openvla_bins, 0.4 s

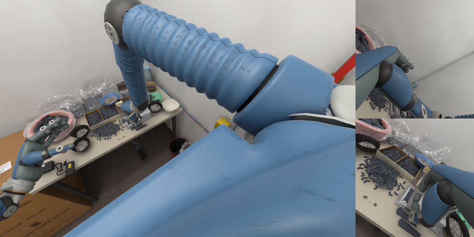R -330 14 971, -6 60 80, -70 -60 40, 0, tips 30 61 176, 33 89 179, 11 71 108, -19 67 96. L -537 72 623, 75 -58 33, 66 59 -46, 154, tips 26 17 196, 37 -167 199, 7 -168 200, -22 -169 194. Camera 817, 1 -64 -77

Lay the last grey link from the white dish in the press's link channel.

129 128 129 128 128 128 1 128 128 128 128 128 128 128 128 128 128 128 128 128 128 128 128 128 128 255 128 128 128 128 128 128 128 128 128 128 128 128
